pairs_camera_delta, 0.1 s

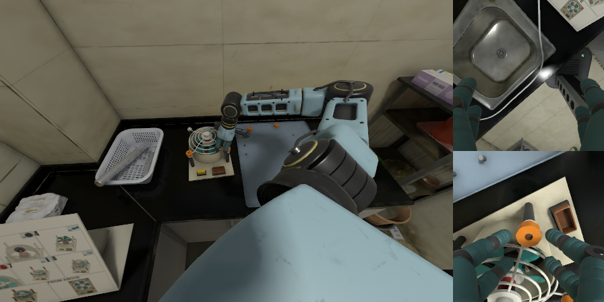R -12 -21 684, -14 59 80, -30 74 -60, 37, tips 18 -27 131, 19 27 131, -19 26 131, -19 -26 131. L -396 360 56, 0 63 78, 67 -58 46, 112, tips 19 66 131, 19 -66 131, -19 -66 131, -19 66 131. Base. Head -48 51. Camera 638, 0 -62 -78

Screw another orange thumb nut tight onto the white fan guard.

R: position x=-2 y=+6 z=+0 rotation rx=+0.5 ry=-10.3 rz=-12.9 grip=-1 thumb thumb_x=+0 thumb_y=-1 thumb_z=+0 index index_x=+0 index_y=+0 index_z=+0 middle middle_x=+0 middle_y=+0 middle_z=+0 ring ring_x=+0 ring_y=+0 ring_z=+0 | L: position x=+0 y=+0 z=+0 | base forward=+0 left=+0 turn_left=+0.0
